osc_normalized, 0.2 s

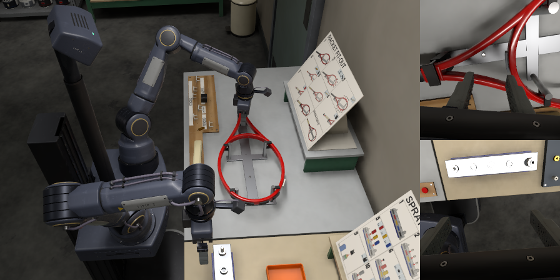R 307 -387 345, 0 0 -100, 0 -100 0, 110. L 497 280 128, 0 0 -100, -24 -97 0, 44. Base. Camera 322 -901 1231, 2 70 -72, 100 -5 -3

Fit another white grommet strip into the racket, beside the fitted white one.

[0.000, 0.000, 0.000, 0.000, 0.000, 0.000, -1.00, -0.134, 0.330, -0.029, -0.003, -0.002, 0.047, 0.20, 0.000, 0.000, 0.000]
